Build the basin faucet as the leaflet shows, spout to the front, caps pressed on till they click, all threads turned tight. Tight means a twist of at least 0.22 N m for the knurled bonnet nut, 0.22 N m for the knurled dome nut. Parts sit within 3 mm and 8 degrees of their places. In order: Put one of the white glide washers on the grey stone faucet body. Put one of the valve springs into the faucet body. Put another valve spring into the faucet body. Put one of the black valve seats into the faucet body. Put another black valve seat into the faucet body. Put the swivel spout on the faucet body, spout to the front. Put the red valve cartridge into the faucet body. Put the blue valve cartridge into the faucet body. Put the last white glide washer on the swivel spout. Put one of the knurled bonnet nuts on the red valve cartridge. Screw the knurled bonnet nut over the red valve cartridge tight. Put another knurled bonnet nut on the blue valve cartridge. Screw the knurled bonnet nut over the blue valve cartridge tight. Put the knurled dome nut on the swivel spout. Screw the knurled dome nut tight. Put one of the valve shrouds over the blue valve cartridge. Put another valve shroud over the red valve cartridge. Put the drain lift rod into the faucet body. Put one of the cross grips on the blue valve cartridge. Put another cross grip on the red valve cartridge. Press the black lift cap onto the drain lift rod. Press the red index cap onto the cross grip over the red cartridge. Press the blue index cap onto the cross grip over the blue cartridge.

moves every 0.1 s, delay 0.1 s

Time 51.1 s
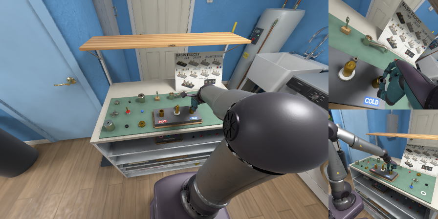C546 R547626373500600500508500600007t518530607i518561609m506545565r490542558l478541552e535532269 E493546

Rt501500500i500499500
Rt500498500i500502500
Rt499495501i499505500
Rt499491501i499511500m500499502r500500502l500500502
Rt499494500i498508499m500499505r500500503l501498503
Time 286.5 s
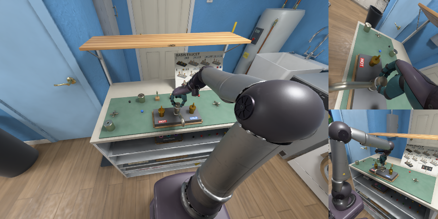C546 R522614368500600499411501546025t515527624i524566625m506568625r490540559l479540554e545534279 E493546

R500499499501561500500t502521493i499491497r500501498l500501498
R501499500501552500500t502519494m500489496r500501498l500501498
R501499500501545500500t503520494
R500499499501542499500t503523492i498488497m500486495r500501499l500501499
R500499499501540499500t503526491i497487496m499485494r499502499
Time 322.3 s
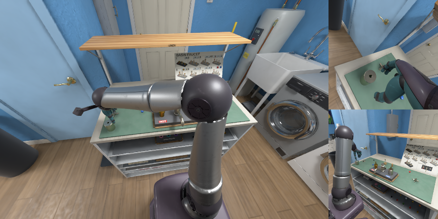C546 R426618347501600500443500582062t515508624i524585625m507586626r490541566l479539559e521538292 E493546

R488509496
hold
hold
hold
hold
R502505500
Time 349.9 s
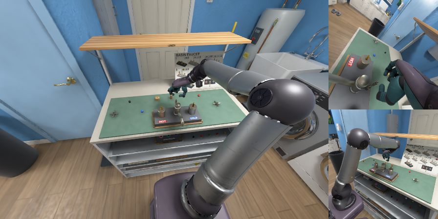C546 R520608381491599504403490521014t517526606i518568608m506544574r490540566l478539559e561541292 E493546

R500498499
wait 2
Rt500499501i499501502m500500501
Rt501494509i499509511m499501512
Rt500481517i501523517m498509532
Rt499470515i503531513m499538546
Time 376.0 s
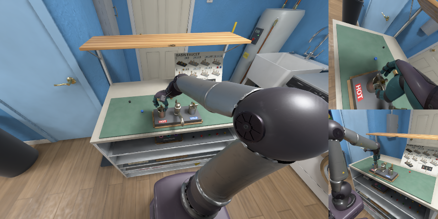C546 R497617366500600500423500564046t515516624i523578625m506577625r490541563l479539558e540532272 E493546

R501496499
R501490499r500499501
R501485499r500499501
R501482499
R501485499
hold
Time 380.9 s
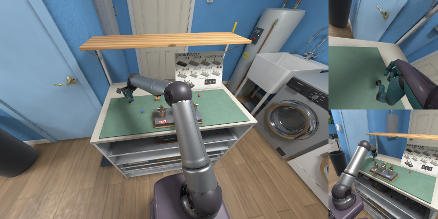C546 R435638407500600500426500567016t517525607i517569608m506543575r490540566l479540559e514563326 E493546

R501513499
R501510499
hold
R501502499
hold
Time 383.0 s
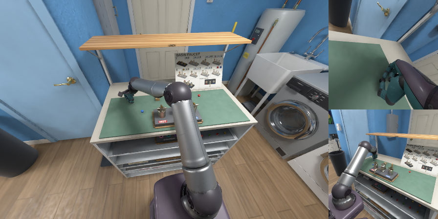C546 R436643407500600500426500567003t518533606i518558608m506544571r490540563l479540556e514564327 E493546

R507474497500499500500m500500497r500500497l500500498
R517464495500497500500m500500497r500500497l500500498
R529457491500494500500
R542454487500490500500m500500497r500501498l500501498
R552456484500488500500
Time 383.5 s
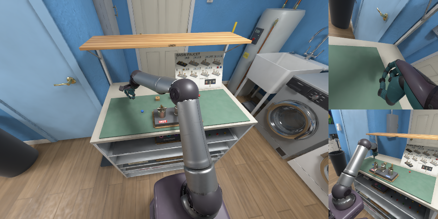C546 R442630405500600500423500564002t517533606i520558608m507544566r490540559l479540553e519559324 E493546

R559460482500486500500
R563465480499485500500i502484490m500501498r499501499l500501499
R566470479499484500500
R568475478499484500500e551489480
R569479478499484500500t503514492r500501499
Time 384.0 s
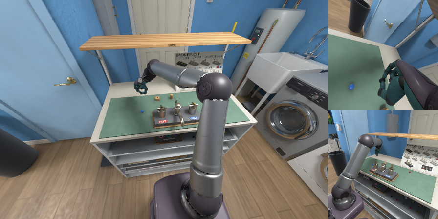C546 R466616398500600500412500548003t517533606i518558608m507545563r490542557l478542551e538550316 E493546

R570482478499483500500
R571485478499483500500
R572489478499483500500
R572493478500483500500
R571497478499483500500
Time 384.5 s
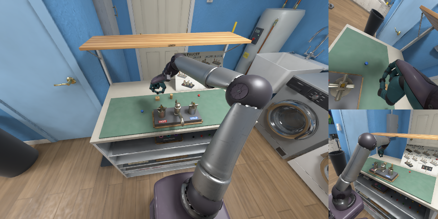C546 R494609389500600500403500526003t517533606i518558608m507545563r490542556l478542551e556546306 E493546

R566501479499484500500
R558504481499486500500
R544507486499489500500
R530508490499493500500
R517507494499496500500
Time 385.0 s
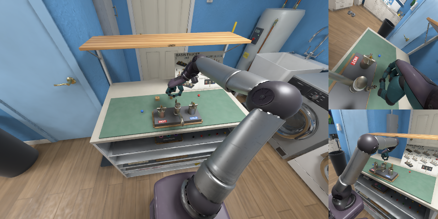C546 R518610382500600500400500507003t517533606i518558608m507545563r490542556l478542551e568547299 E493546

hold
hold
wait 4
R499499499
hold
hold
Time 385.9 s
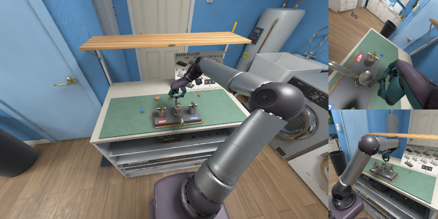C546 R520611381500600500400500504003t517533606i518558608m507545563r490542556l478542551e570547299 E493546

hold
R500500499
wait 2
R499502499
R499503499
R499504500
R500504499500501500500
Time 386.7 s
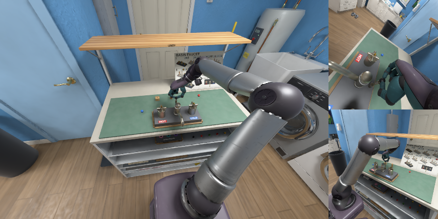C546 R520612381500600500400500504003t517533606i518558608m507545563r490542556l478542551e570548299 E493546

R500504499500508500500
R501503499501515500500
R501502499501521500500
R502501499501521500500
R501502499500509500500
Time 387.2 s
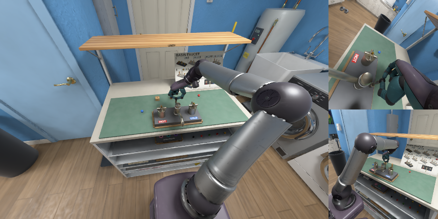C546 R520614381500600500402500521003t517533606i518558608m507545563r490542556l478542551e568545296 E493546

R500502499500495500500
R500501500500490500500
hold
hold
hold
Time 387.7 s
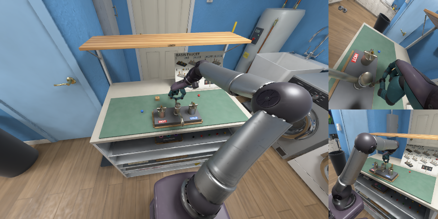C546 R520615381500600500402500518003t517533606i518558608m507545563r490542556l478542551e568545296 E493546

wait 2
R500501499
R500503499
R500505499
R500506499
R500506499
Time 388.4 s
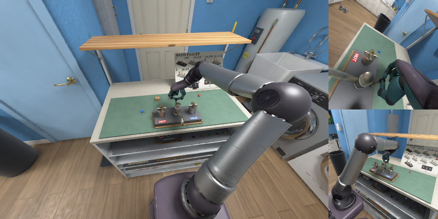C546 R520615381500600500402500518003t517533606i518558608m507545563r490542556l478542551e568545296 E493546

R500507499
hold
hold
R501503498
R501499498t503514494r500501499
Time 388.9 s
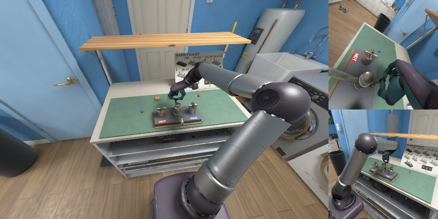C546 R520616382500600500402500518003t517533606i518559608m507545563r490542556l478542551e568546297 E493546

R501495499
R500491499
R500490499
hold
hold
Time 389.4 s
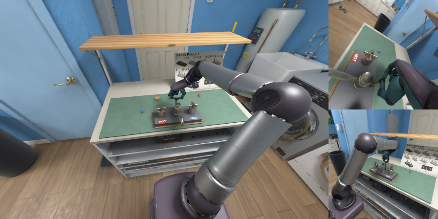C546 R520614381500600500402500518003t518533607i518558608m507545563r490543556l478542551e568545296 E493546

hold
hold
R500501499
R501502499
R501504499
R501505499
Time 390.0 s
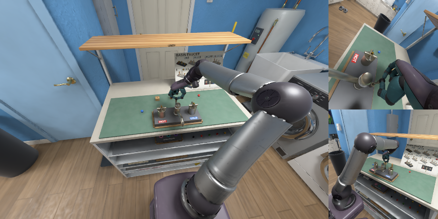C546 R520614381500600500402500518003t518533607i518558608m507545563r490543556l478542551e568545296 E493546

R500505499
R500504499
hold
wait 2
Rt502508496i502492495
Rt500500501i500499500
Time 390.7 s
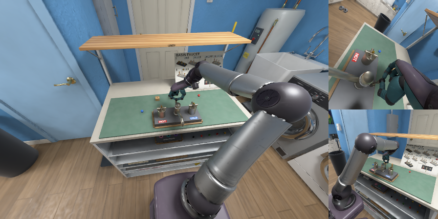C546 R520616381500600500402500518003t518533607i518558608m507545563r490543556l478542551e568545296 E493546

Rt500498500i500502500
Rt500495501i499504500
Rt499490499i498512499m500499503r500499502l500499501
Rt499490499m500499506r500497503l500500503
Rt499496499i499507499m500500507r500498506l500499504
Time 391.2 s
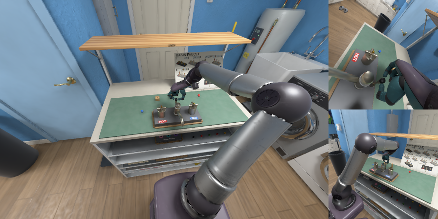C546 R520616381500600500402500518015t517525607i517567608m507544564r490542557l478541552e568545296 E493546

Rt500501500i500501500m500500506r500499504
Rm500500505l501498505
Rm500500504r500500502l501498503
Rr500500502l501499503
Rr500500502
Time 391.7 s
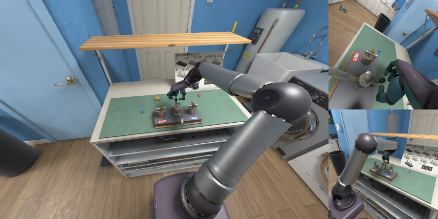C546 R520616381500600500402500518017t517524607i517570608m507544574r490540563l479539558e569545296 E493546

R501496500r500500502
R503490502500501500500r500500502l500500501
R511486508500504500500r500500502
R521485517500508500500
R533489527500513500500
R543495535500517500500
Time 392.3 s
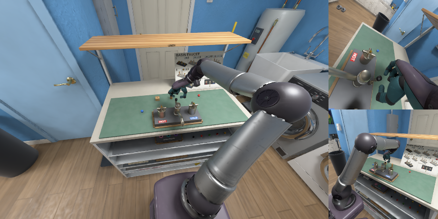C546 R523612384500600500402500522017t517524607i517570608m507544574r490540566l479539560e569545296 E493546

R550501541500520500500
R553505543501521500500
R553509544501521500500
R553512544501521500500
R552517543500521500500
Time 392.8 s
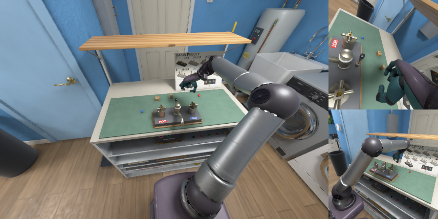C546 R542612400500600500412500547017t517524607i517570608m507544574r490540566l479539560e572551303 E493546

R551521542500521500500
R548527540500520499500
R546533539501519499500
R540537534501516499500
R533540527501513500500
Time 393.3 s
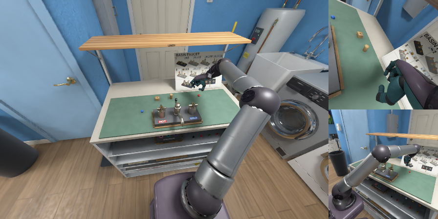C546 R563622417500600499429500570017t517524607i517570608m507544574r490540566l479539560e576561314 E493546

R523536518501509499500
R513530510501506499500
R506520504
hold
hold
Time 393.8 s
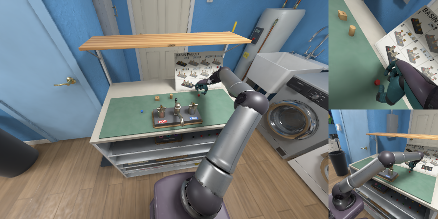C546 R573636425500600500439500579017t517524607i517570608m507544574r490540566l479539560e579569320 E493546

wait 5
R499499499
hold
hold
R498504499
R498509499
R498513498
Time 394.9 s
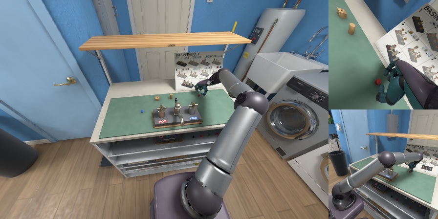C546 R573637425500600500439500579017t517524607i517570608m507544574r490540566l479539560e579570320 E493546

R499514498
R499512498
R499510499
hold
hold
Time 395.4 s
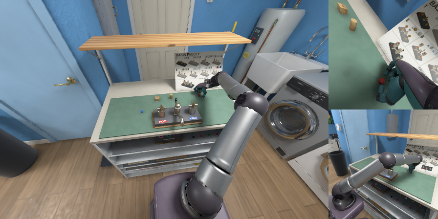C546 R572642425500600500439500579017t517524607i517570608m507544574r490540566l479539560e580571320 E493546

R500500499
hold
hold
Rt501505500i501495500
hold
Ri500495500
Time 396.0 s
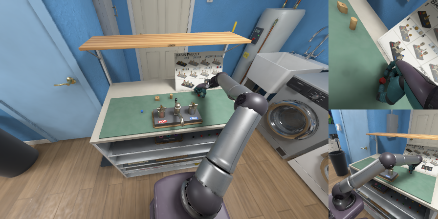C546 R572643425500600500439500579014t517526607i517567608m507544574r490540566l479539560e580571320 E493546

Ri500495500
Rt500501500i501495500
Rt500502500i501495500
Rt500503500i501495500
Rt500501499i500499499
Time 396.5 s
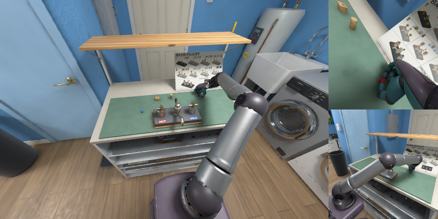C546 R572643425500600500439500579007t518530607i518560608m507544574r490540566l479539560e580571320 E493546

Rt500505497i501495497m500500499r500500499l500500499
Rt501511494i502490493m500500497r500500497l501500497
Rt501515493i502486492
Rt501513493m500500497r500500497l501501497
R499497499t502514493i500484491m500500497r500500497l501500497
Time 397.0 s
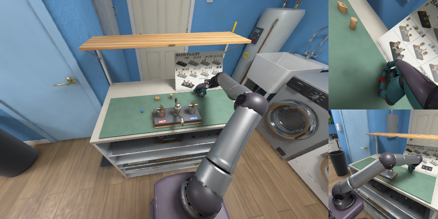C546 R572643425500600500439500579003t517533606i525559608m507544571r490540563l479539557e580571320 E493546

R499494499t503514493m500500497l500500498
R499488499t504510495i495488493m500500497r500500497l500500498
R497480497t504507496i501490494m500500497l500500498
R492472493t502508495m500500497r500501497l500501498
R484463486500501500500m500500497l500501498
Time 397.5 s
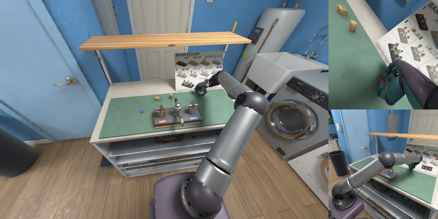C546 R572639425500600500439500579004t518532607i518559608m507544566r490540559l479540553e579570320 E493546

R474458478t501509495i501490494m500500497
R465456471500502500500i501489494m500501498r499501499l500501499e485461469
R457459465500503500500l500501499
R453464462t501511493i502488493r499501499
R450469459500503500500t502513492i503487492r500501499
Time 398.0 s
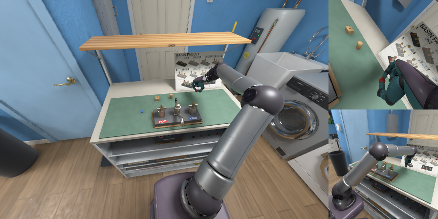C546 R560623415500600500441500581005t518532607i518559608m507545563r490542557l478541551e574557310 E493546

R448473458499503500500t502515491i503485491r500502499
R447477457499503501500
R447480456499503501500i501484490
R447483456500503500500
R446485455500503500500
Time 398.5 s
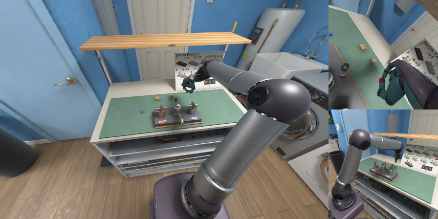C546 R538613398500600500445500583005t518532607i518559608m507545563r490543556l478542551e562542293 E493546

R445487455500503500500
R445490455500503500500
R445494455500503500500
R445498455500503500500
R448501457500503501500
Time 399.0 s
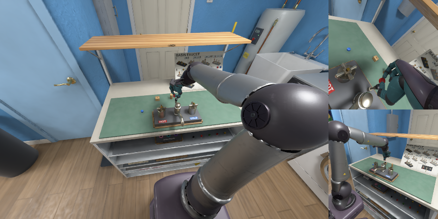C546 R516608381500600500448500586005t518532607i518559608m507545563r490543556l478542551e546533276 E493546

R454503461499503501500
R463506468
R474507477499502500500
R484507486500501500500
hold
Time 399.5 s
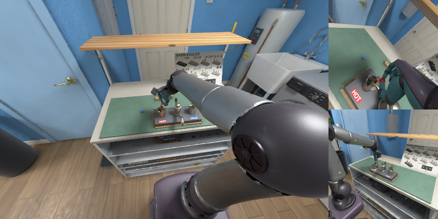C546 R499610367500600500452500587005t518532607i518559608m507545563r490543556l478542551e536532264 E493546

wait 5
R502500500
hold
hold
hold
hold
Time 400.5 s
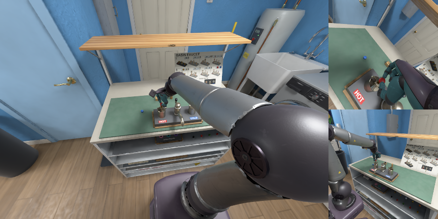C546 R498612366500600500452500588005t518532607i518559608m507545563r490543556l478542551e535532263 E493546

R501502499
R501504500
R501506500
R501506500500501500500
R501504499500508500500
R501503499500515500500
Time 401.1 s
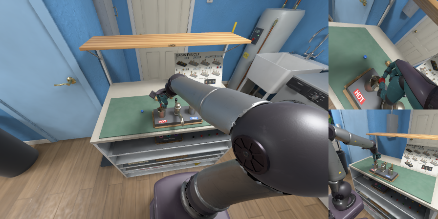C546 R498613366500600500452500588005t518532607i518559608m507545563r490543556l478542551e536532264 E493546

R501501498500521500500
R501501498500524500500
R501502498500529500500
R501502499500534500500
R501501500501524500500
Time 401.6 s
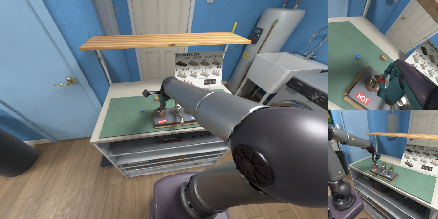C546 R498614366500600499482501598005t518532607i518559608m507545563r490543556l478542551e535532262 E493546

R501500500501502500500
R501500500501482500500
R501500500501480500500
R501499501501487500500
R501499500
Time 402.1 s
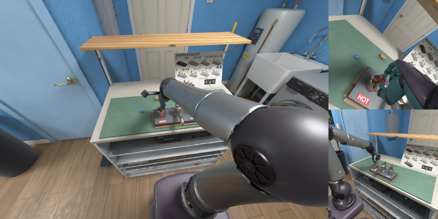C546 R498615366500600500480500598005t518532607i518559608m507545563r490543556l478542551e535532262 E493546

hold
hold
hold
R501501500
R501502500
R501504500
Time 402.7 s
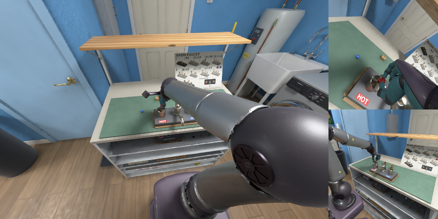C546 R498615366500600500478500598005t518532607i518559608m507545563r490543556l478542551e535532262 E493546

R501506500
R501506500
R501507500
hold
hold
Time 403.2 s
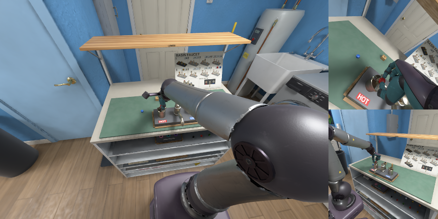C546 R498616367500600501478499598005t518532606i518559608m507545563r490543556l478542551e535532263 E493546

R501503500
R501500500
R501498500
R501497500
R501496500
hold
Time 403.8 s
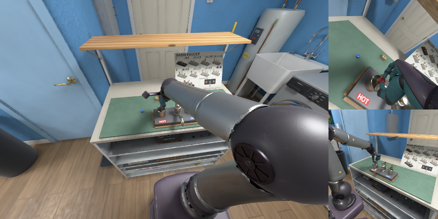C546 R498616366500600500478500598005t518532607i518559609m507545563r490543556l478542551e535532262 E493546

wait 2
Rt501508496i502492496
Rt500500499i500500499
Rt500498500i500502500
Rt500496500i499505499
Rt499490500i499512500m500499503r500499502l500499501
Rt499494499i499509499m500499506r500496504l500499503
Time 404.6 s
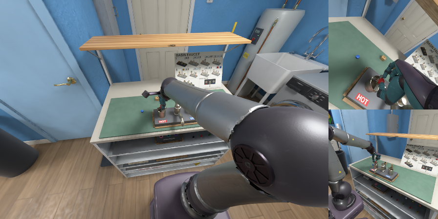C546 R498615366500600501478500598008t518530607i518561609m507545563r490543556l478542551e535532262 E493546

Rm500500506r500499505l500499503
Rm500500506r500499503l501498506
Rm500500505r500501504l501500503
Rm500499504l500500503
Rr500500503l500500502
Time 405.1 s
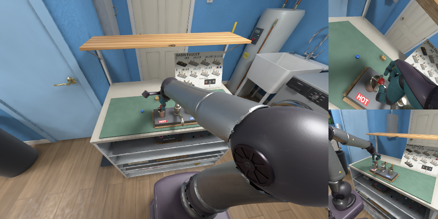C546 R498615366500600500478500598018t517524606i517570608m507544572r490541562l478539557e535532262 E493546

Rr500500502
R500497500
R497492501r500499501l501500501
R489489505500499500500r500499501
R478489510500498500500
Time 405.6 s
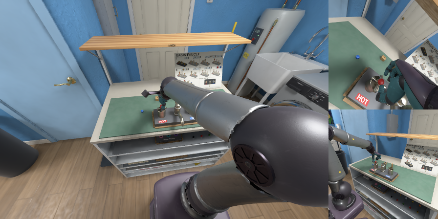C546 R497614367500600500478500598017t517524606i517570608m507543574r490541565l479539559e535532262 E493546

R466496515500497501500r500500501
R457507519500497501500e522506555
R451517521500497500500
R449526522500497500500
R449531522501497500500
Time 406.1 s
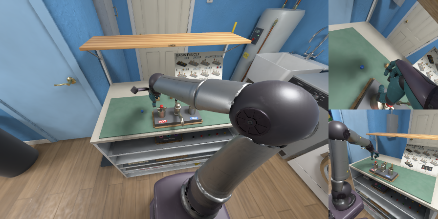C546 R482615373500600499474501597017t517524606i517570608m507543574r490540566l479539560e541533278 E493546

R452537520501497500500
R460540516501497500500
R470540512
R481535507
R490527504501499501500
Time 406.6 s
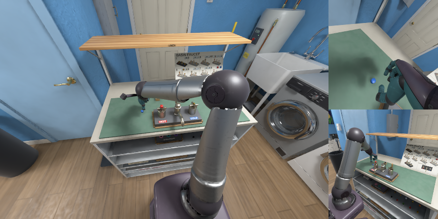C546 R465631381501600500470501596017t517524606i517570608m507543574r490540566l479539560e536540301 E493546

R496518501
hold
hold
R501500499500500500500
hold
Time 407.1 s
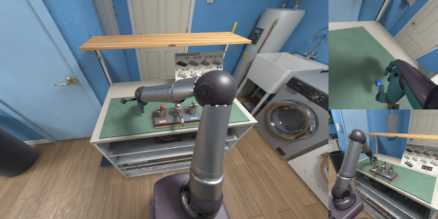C546 R463637382500600500470500595017t517524606i517570608m507543574r490540566l479539560e533543305 E493546

hold
R502504499
R502509498
R502514498
R501515498e498505507
R501513499
R502510499
